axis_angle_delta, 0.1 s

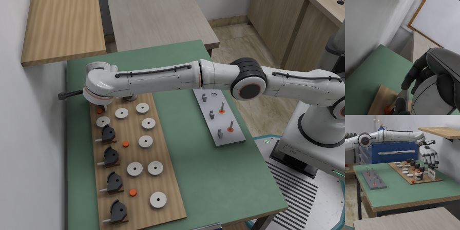R 422 -764 71, -13 -26 -96, -68 -68 27, 8, tips 25 45 155, 25 88 156, 9 62 105, -14 57 94, -30 55 85. Base. Camera 889 -112 827, -53 -36 -77, -55 84 -1

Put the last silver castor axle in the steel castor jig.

position: 0.0 0.0 0.0; rotation: 0.44 0.65 0.62 0.1; gripper: 0.8; thumb: 0.0 0.0 0.0; index: 0.0 0.0 0.0; middle: 0.0 0.0 0.0; ring: 0.0 0.0 -0.1; little: 0.0 0.0 0.0
base: 0.0 0.0 0.0
